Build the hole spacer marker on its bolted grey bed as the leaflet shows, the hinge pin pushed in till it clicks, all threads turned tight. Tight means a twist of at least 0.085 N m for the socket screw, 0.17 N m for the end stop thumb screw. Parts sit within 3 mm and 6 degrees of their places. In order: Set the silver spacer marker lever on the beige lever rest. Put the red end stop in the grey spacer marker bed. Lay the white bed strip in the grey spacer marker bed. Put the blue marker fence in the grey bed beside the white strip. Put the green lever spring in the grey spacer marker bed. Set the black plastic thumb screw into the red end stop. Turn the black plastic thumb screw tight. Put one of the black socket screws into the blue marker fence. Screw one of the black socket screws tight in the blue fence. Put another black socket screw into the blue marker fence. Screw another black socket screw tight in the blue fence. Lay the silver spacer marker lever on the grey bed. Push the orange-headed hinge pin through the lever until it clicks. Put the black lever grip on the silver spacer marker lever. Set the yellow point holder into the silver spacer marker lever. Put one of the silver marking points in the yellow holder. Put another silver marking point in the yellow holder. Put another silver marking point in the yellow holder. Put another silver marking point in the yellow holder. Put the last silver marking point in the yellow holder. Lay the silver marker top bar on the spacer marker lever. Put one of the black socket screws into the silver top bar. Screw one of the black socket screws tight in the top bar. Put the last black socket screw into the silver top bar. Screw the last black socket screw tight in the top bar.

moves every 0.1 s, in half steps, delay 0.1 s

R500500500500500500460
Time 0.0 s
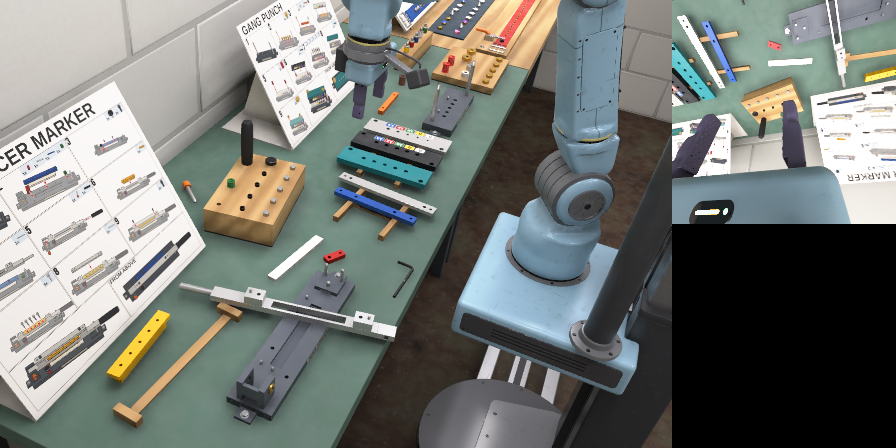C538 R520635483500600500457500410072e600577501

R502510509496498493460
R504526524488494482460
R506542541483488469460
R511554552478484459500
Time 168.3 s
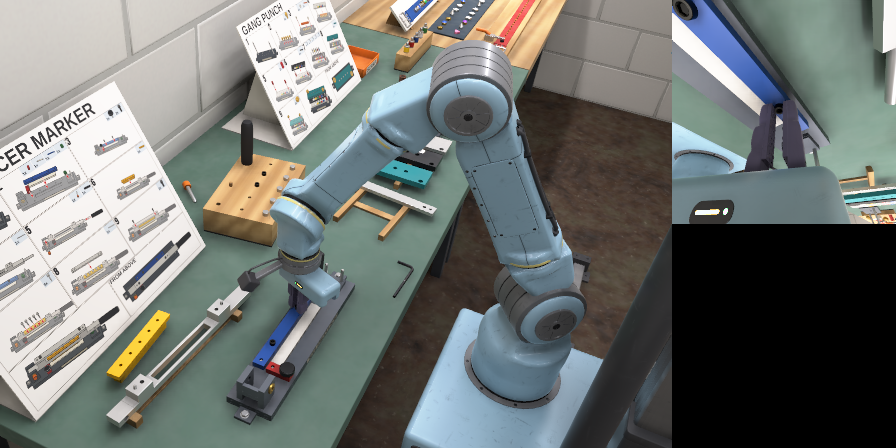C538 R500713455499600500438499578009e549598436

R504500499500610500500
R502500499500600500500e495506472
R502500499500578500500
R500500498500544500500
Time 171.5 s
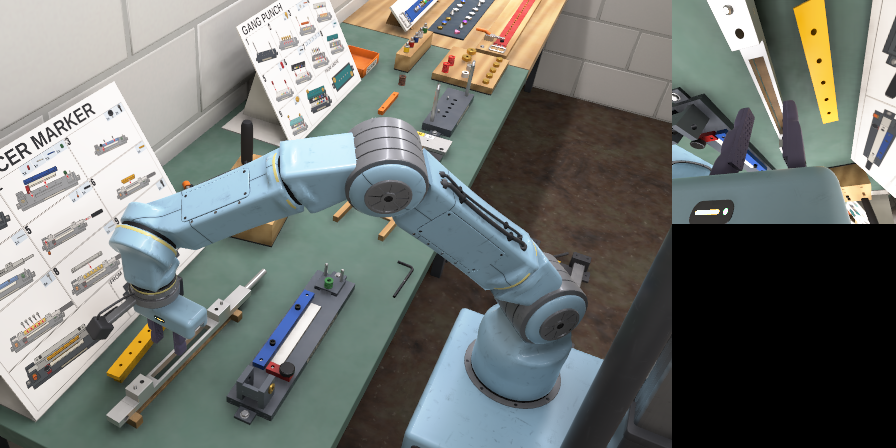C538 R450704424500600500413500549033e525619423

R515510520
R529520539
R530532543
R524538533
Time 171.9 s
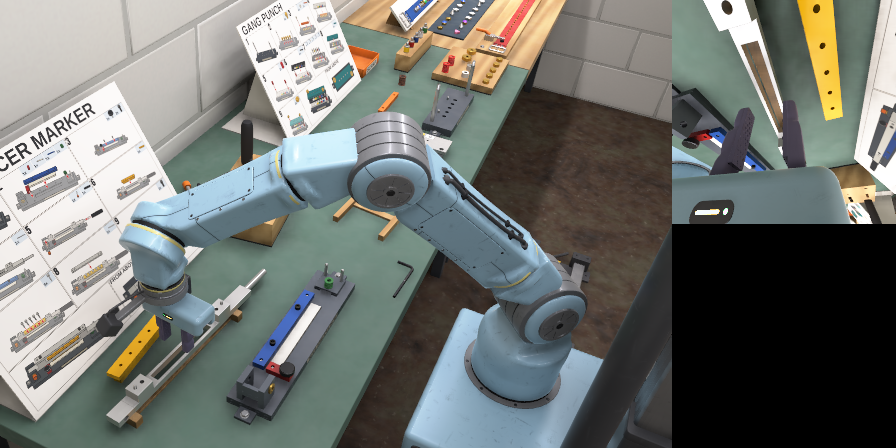C538 R453707428500600500413500550033e526617425

R516536519
R507526506
R502516499
R500508498
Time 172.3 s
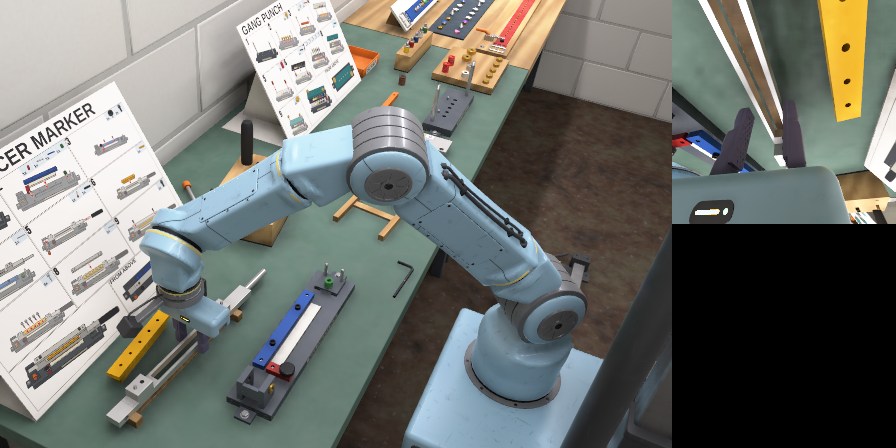C538 R457714433500600500413500550033e525617427

hold
hold
hold
R500498500500500500467
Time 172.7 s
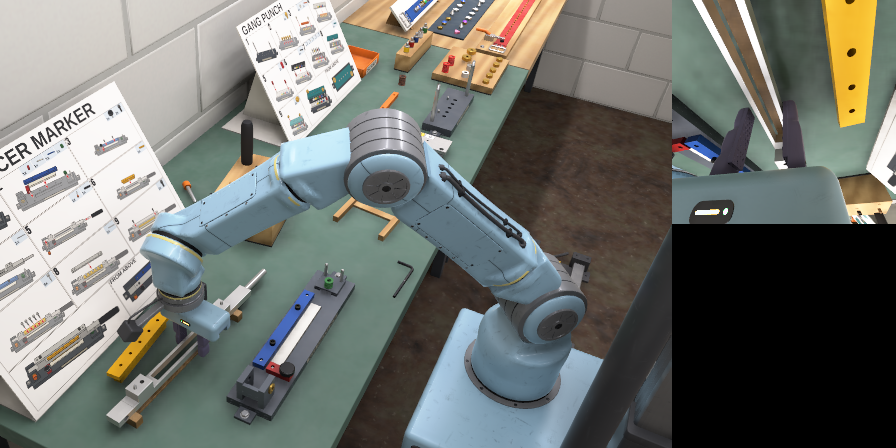C538 R457715433500600500413500550033e525618426

hold
hold
hold
hold
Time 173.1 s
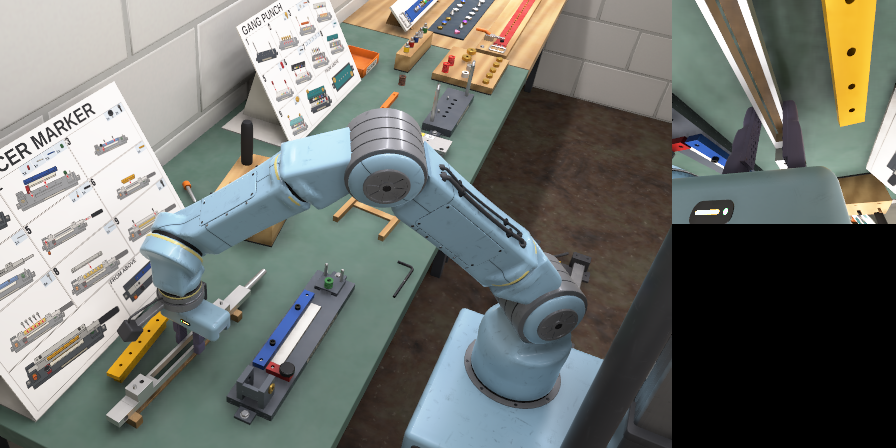C538 R457715433500600500413500550024e525618426

hold
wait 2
R500490500
R504480501
R523462508500498500500
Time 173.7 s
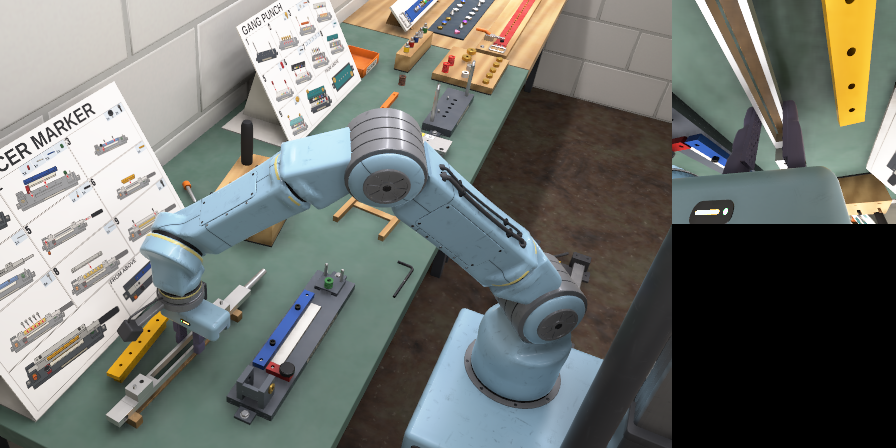C538 R457714433500600500413500550024e525618426

R548452514500496500500
R575450523500496500500
R592460528500494500500
R601474532500494500500
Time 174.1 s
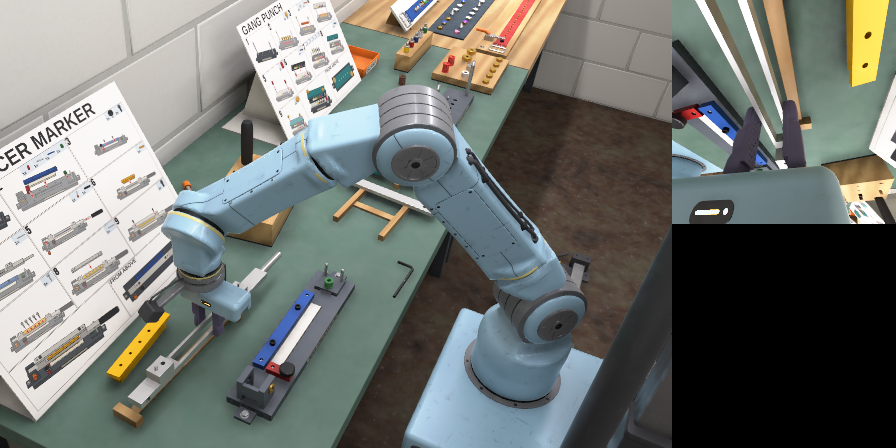C538 R467705436499600500412499548024e535608429

R605486533500494498500
R607494534500494498500
R599500532500496498500
R578506524500496498500
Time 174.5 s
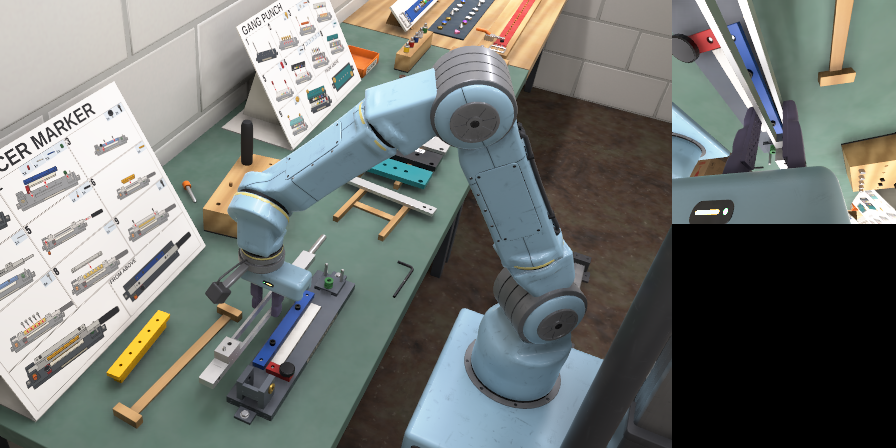C538 R489702443499600500410499543024e551597434

R552508515
R525506508
hold
R500500500
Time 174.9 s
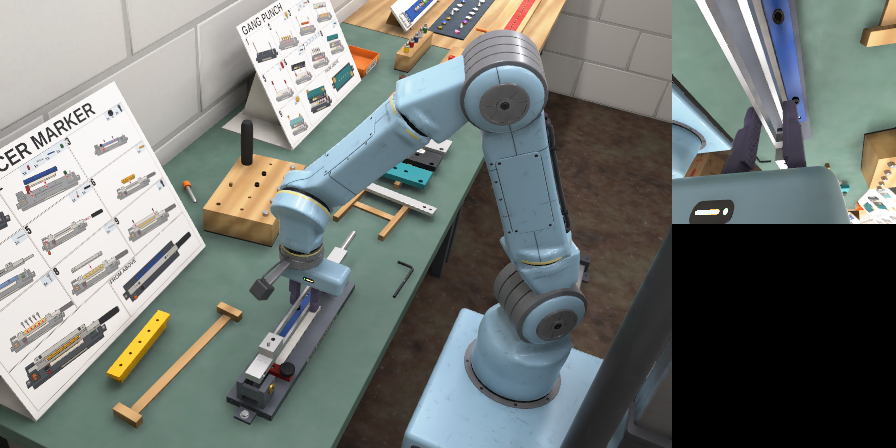C538 R501703448500600500409499542024e558594436

hold
R500500500500500502500
R500502502503500513500
R500506502507500522500
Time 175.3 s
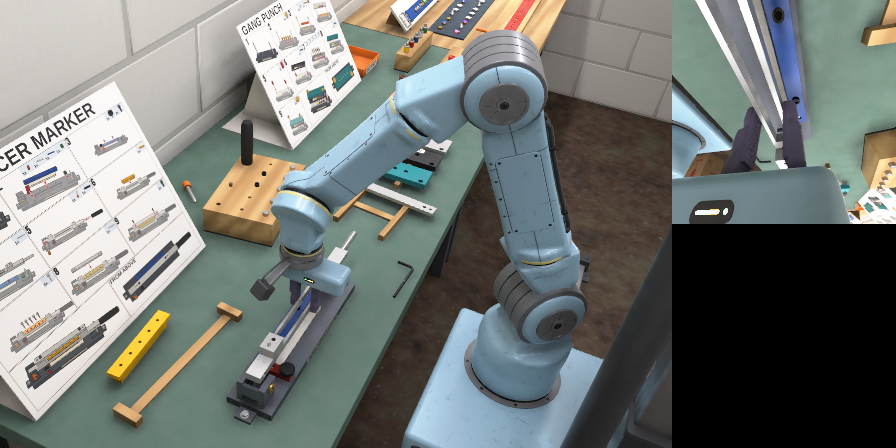C538 R501704448499600500409499542024e558594436

R502508500506500518500
R500506500
R500502500499500498500
R502502499498500491500
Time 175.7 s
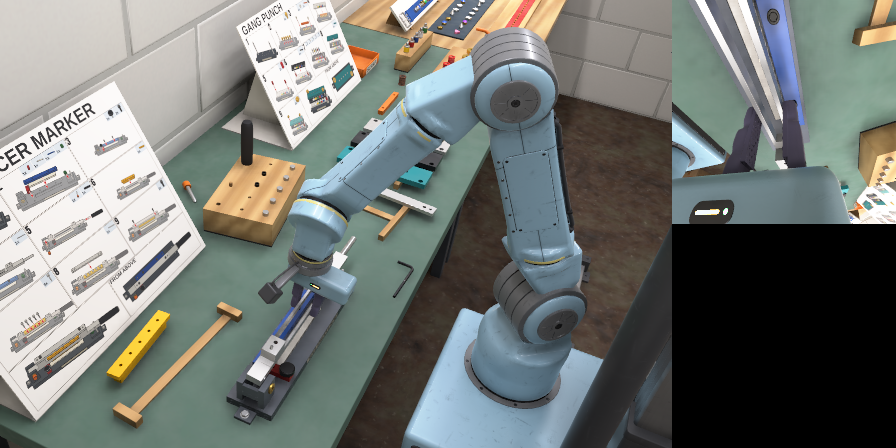C538 R501705448487599504410487542024e560593436

R502504500496500484500
R500508500494500482500
R498512500495500486500
R499512498
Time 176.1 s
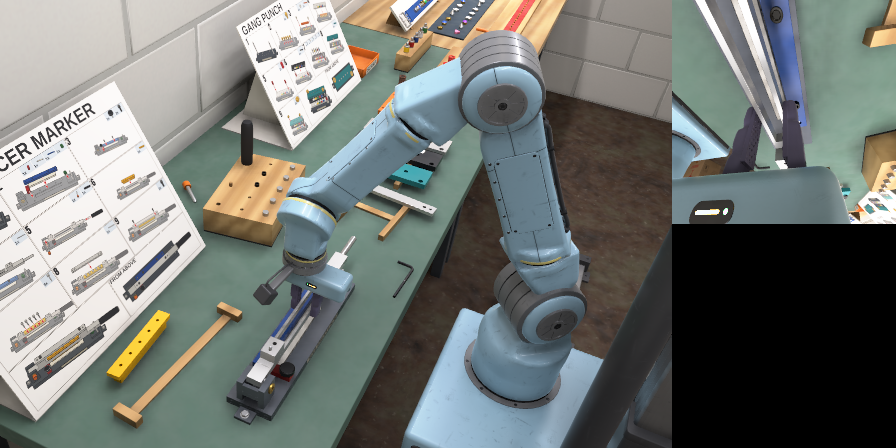C538 R501707448497600501409497542024e556595436

R500510498
R500510500
R500506500
hold
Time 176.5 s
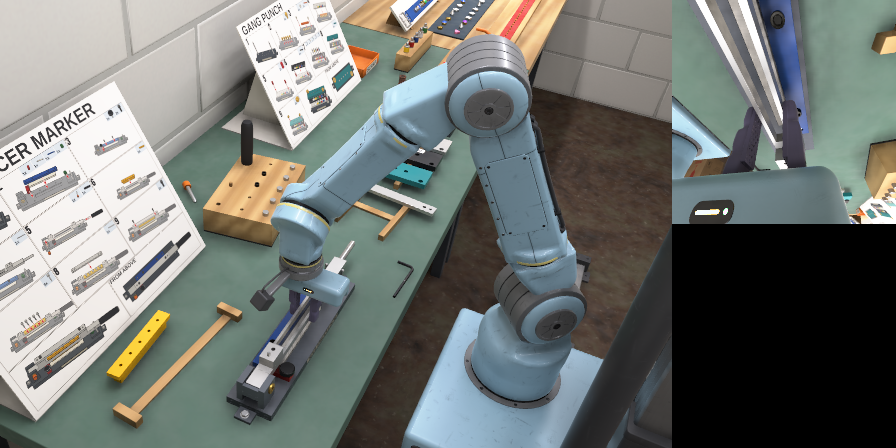C538 R501709448499600500409499542024e553596436

hold
R500500500500500500510
hold
hold
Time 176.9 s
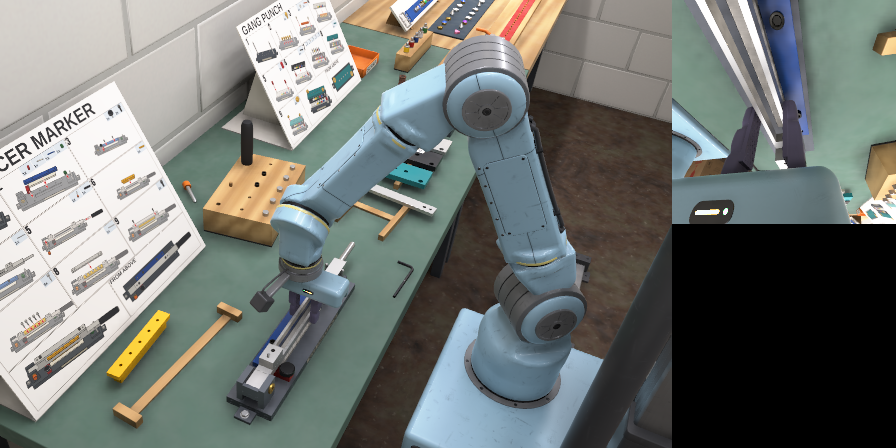C538 R501710448499600500409499542029e553596436

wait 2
R498498501
R498490501
R500478502
R500478500
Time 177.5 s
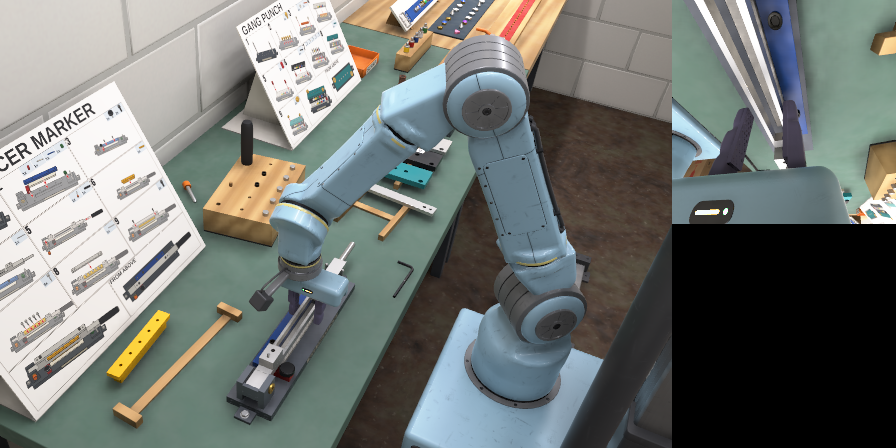C538 R501709448500600500409500542034e553596436

R500488500
hold
hold
R500500500
R500490500e499488504
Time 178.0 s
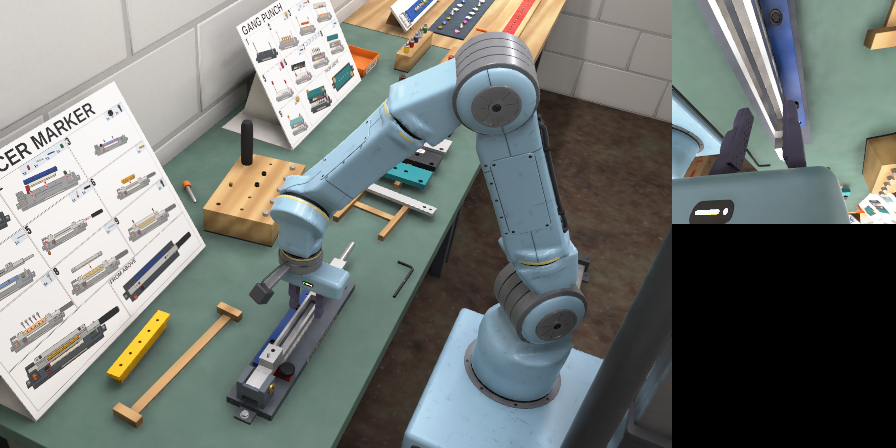C538 R501706448499600500409500542034e556595436

R500472500e499472504
R500460500e500460502
R500456500e500458500
R500462500e498460500
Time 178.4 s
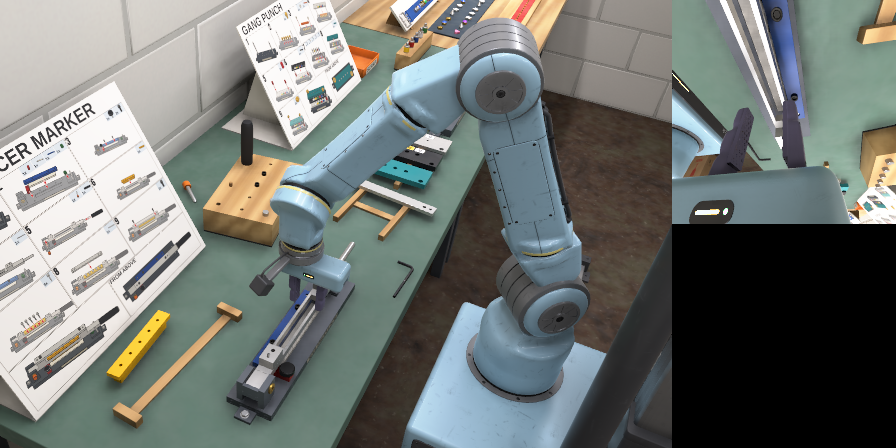C538 R501700448500600500409500542034e556590437

R500474500e496470499
Re498488500
hold
R500498500
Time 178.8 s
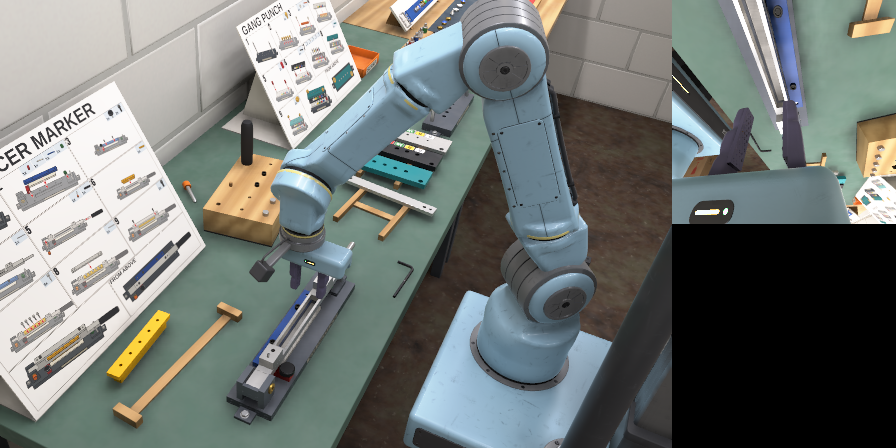C538 R501695448499600500409499542034e555583437

hold
hold
B500497500
B500486500
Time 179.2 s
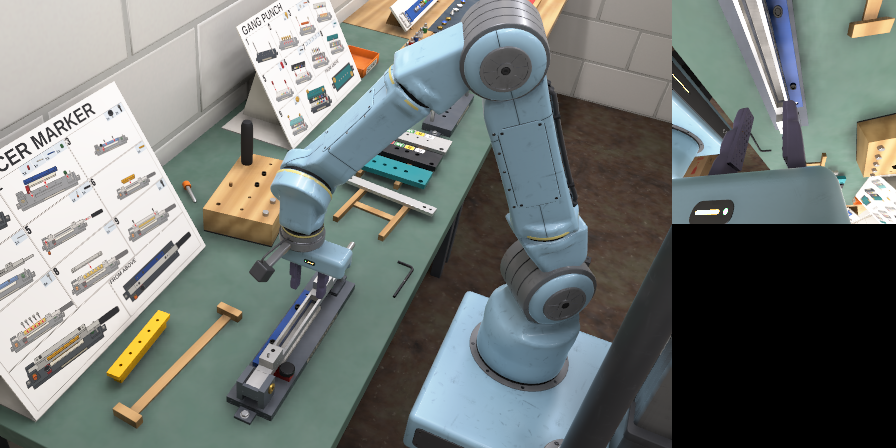C538 R501695448500600500409500542034e556584437

B501471500
B501460500
B500460500
B500470500
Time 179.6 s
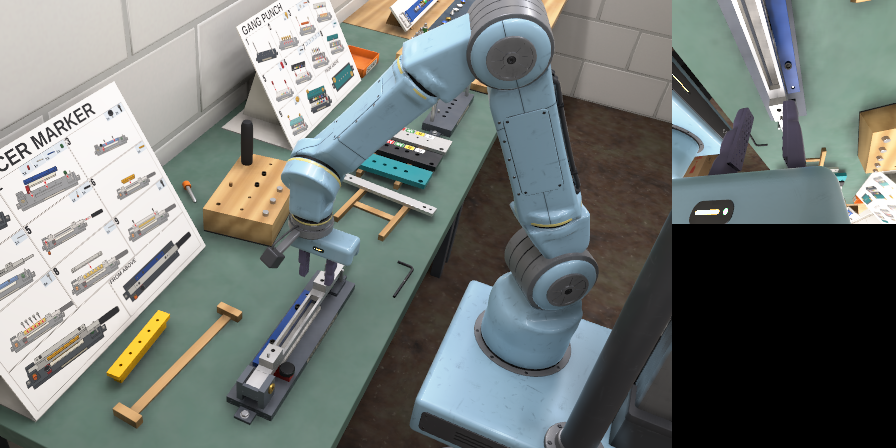C538 R505695458500600500409500542034e560584447

B501486500
hold
hold
hold
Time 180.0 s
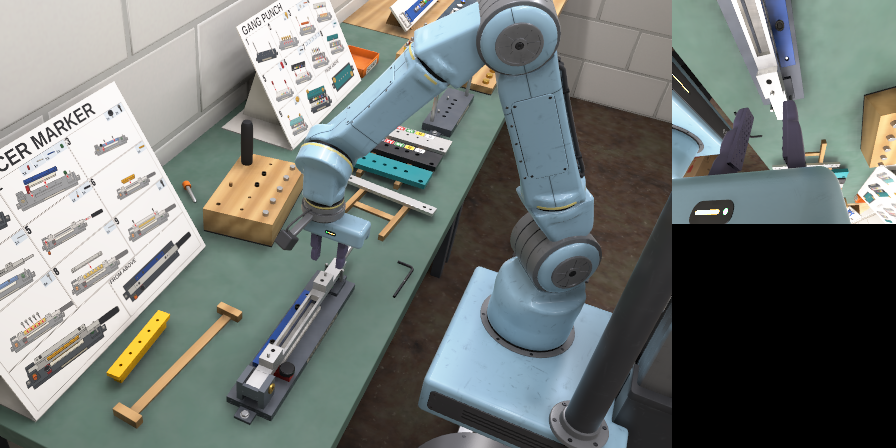C538 R508695466500600500409500542034e563584455

hold
hold
hold
R485500519500494500491
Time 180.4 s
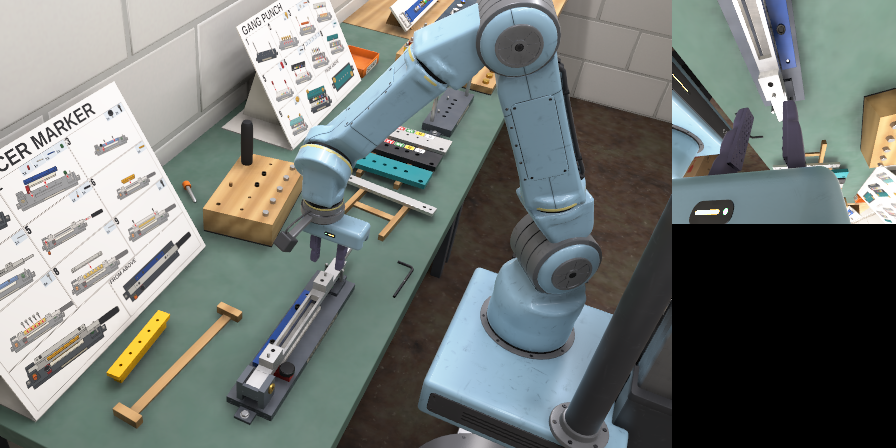C538 R508695465500600500409500542034e563584454

R465500539502488500500
R446500558502482500500
R436498570503476503500
R428498580503474503500
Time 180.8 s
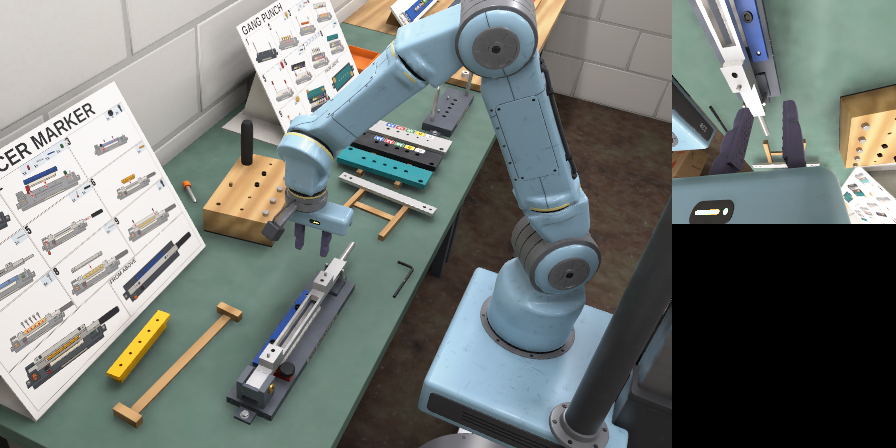C538 R500694474499600501405499531034e558586457

R428500580503474503500
R428500580503472503500
R428500580503472503500
R428502580503474505500
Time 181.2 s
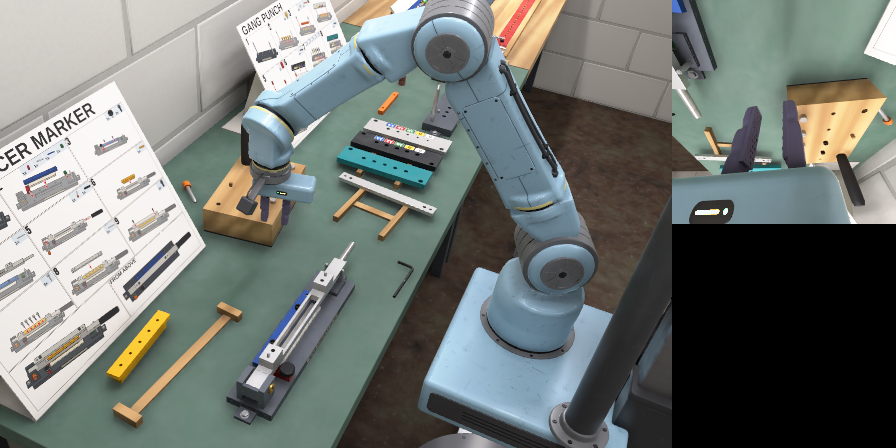C538 R484694492497600503401497511025e547593465

R425506582503474505500
R428508580503474505500
R428510580503474505500
R428514579501474504500
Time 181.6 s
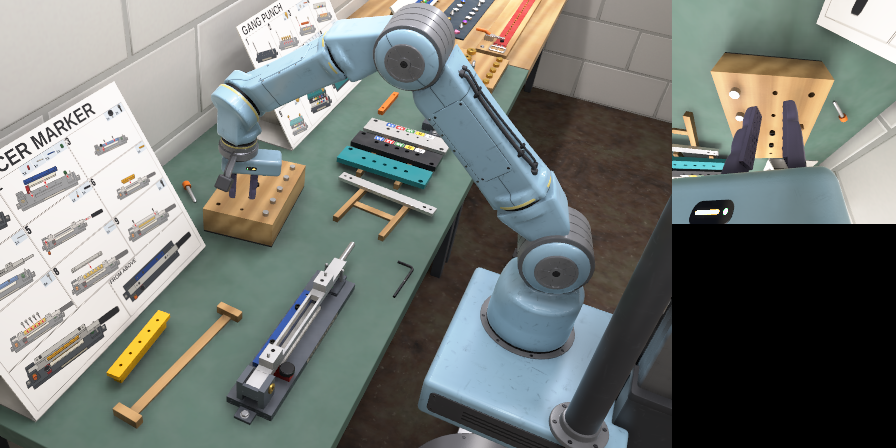C538 R467696510493600504401494491025e537603477

R426518580501474504500
R426522580503472505500
R429524577503474505500
R437528568501476504500
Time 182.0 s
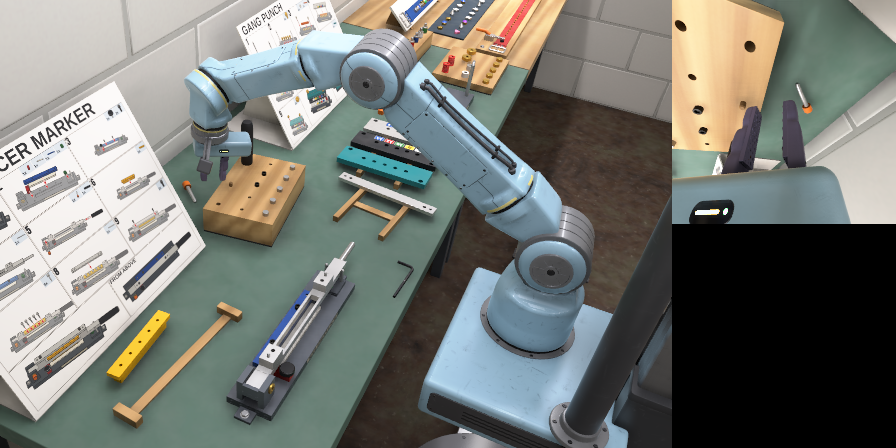C538 R451700527490599504405492470025e527618489

R445530560501478504500
R452528550501482504500
R458526541501486502500
R472518528501490502500
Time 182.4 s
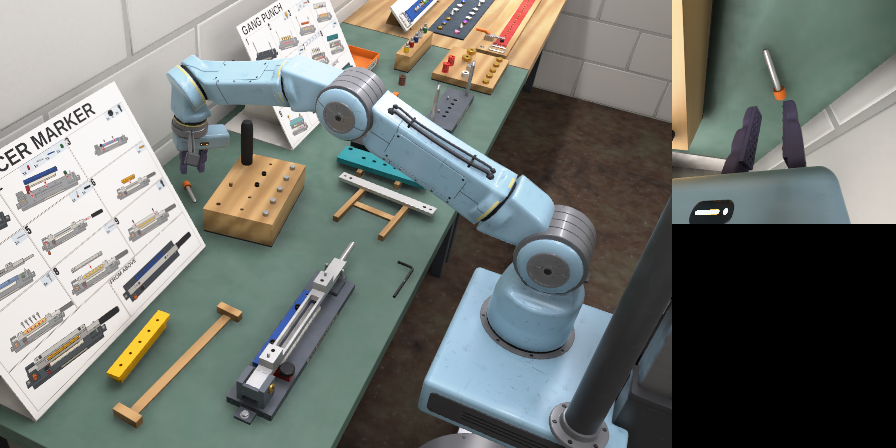C538 R440706539488599502411490456025e519639500

R486510513
hold
hold
R500500500
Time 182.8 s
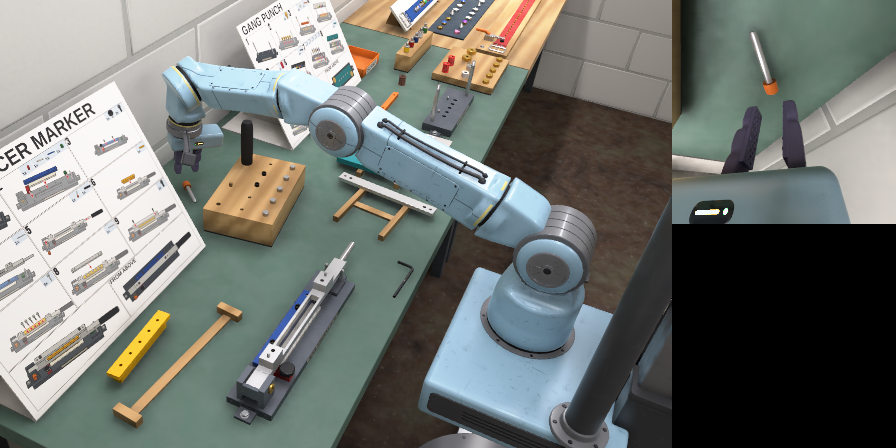C538 R437708542487599503412489453025e516650503

hold
hold
R500498498
hold
hold
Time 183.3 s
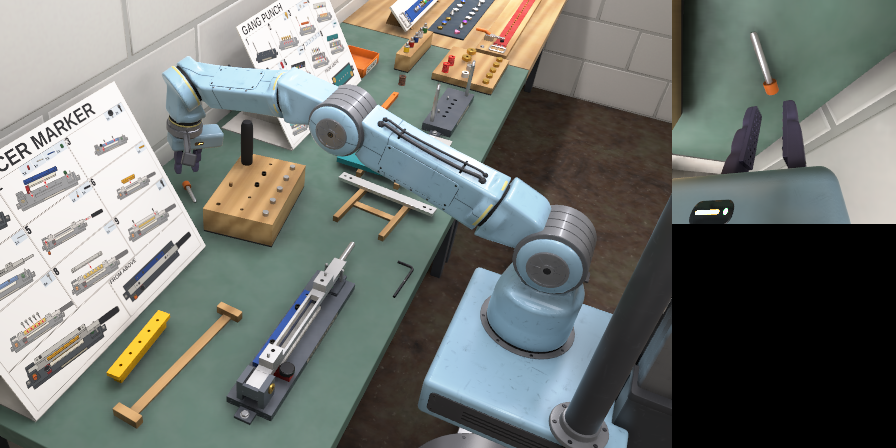C538 R437707541487599503412489453025e516649503

R498500500
hold
R500502500
R501514502
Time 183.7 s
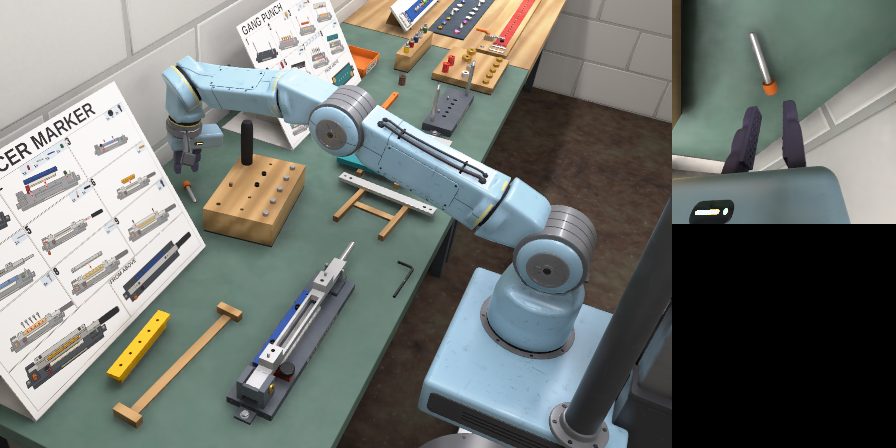C538 R437707541486599503412489453025e516649503

R503526503
R501534502500502500500
R500532502
R500530502
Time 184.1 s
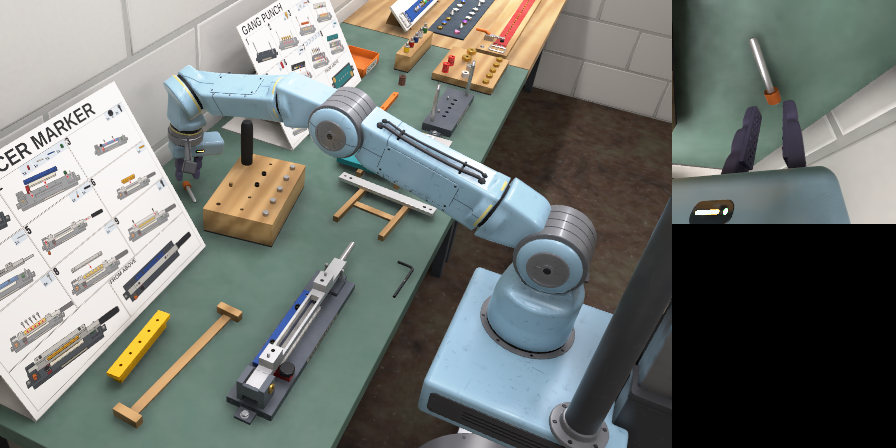C538 R437713542487599503412489454025e516650503

R500522502
R500514502
R500508502
hold
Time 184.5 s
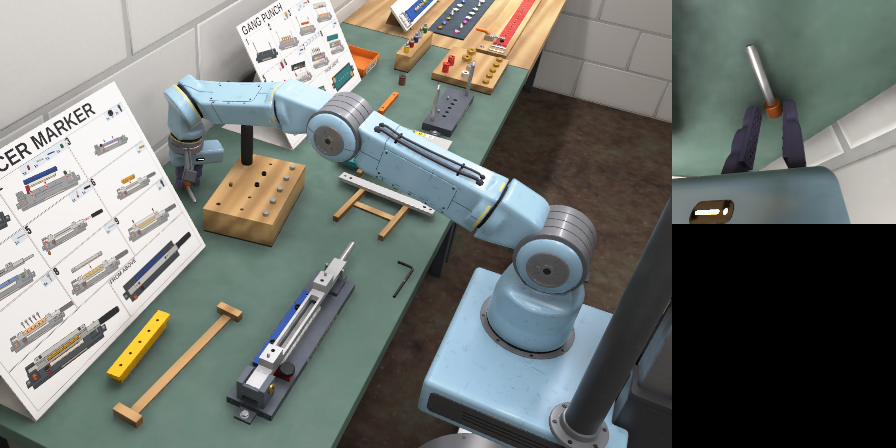C538 R437717542487599503412489454025e516653504

R502500500
hold
R500500500
R500500500500500500475
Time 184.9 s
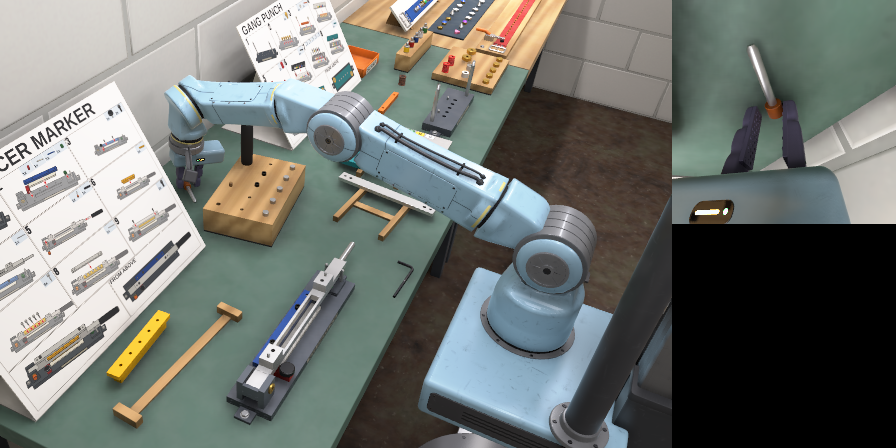C538 R438717542486599503412489454025e516653504

hold
R500500500
hold
hold
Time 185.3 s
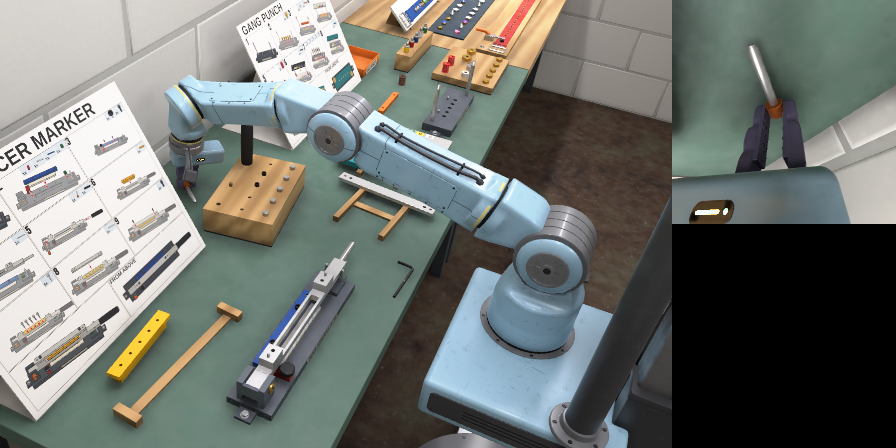C538 R437717542486599503412489454015e516653504

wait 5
R500502500
hold
hold
R498492500
R500480498500496500500
R505454487500478500500
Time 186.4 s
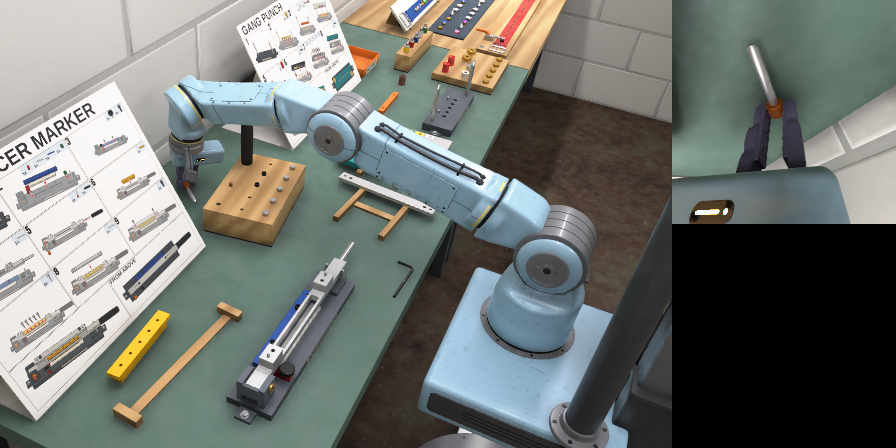C538 R437716542486599503412489454014e516652504

R513432472499456498500
R525426451501438496500
R536434431500428498500
R545438414500422498500
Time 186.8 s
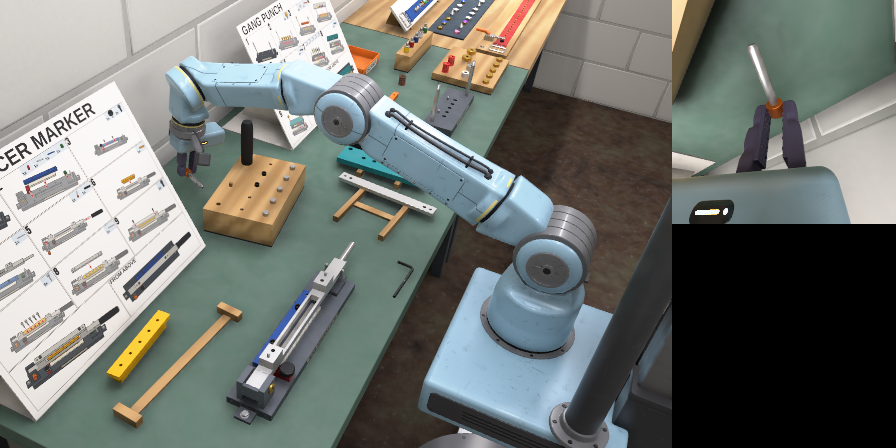C538 R440705537488599499429490430014e519640502

R547448407501420496500
R548458403501420496500
R550462401501420496500
R550468403502420499500
